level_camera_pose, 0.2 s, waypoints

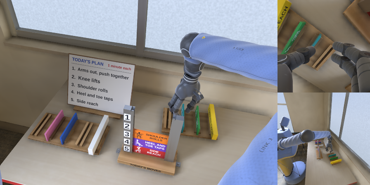R 235 745 743, 0 100 -1, -90 -1 -43, 36, tips 0 -30 177, 15 29 178, -15 28 178. Camera 900, 3 65 76, 100 -5 0
R559686436500600499410499457036t500500500i500500500m500500500

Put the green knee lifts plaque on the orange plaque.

R565688439500600499404500471037
